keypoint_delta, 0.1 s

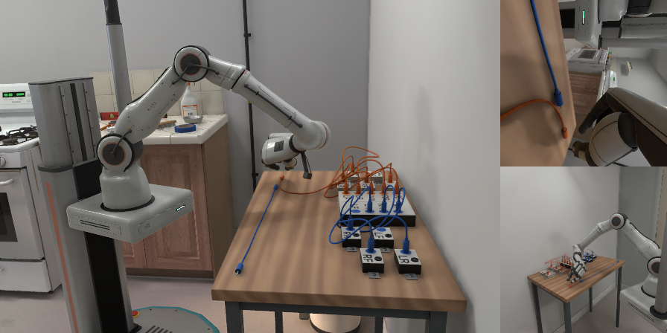R 91 434 1471, 19 57 80, -97 -2 25, 6, tips 21 46 176, 22 86 178, 9 62 105, -14 57 94, -30 56 84. Base. Camera 1347, -2 28 96, 100 6 0

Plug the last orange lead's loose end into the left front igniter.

R499509499505498500496497503t500500500i500500500m500500500r500500499l500500500 B500500500
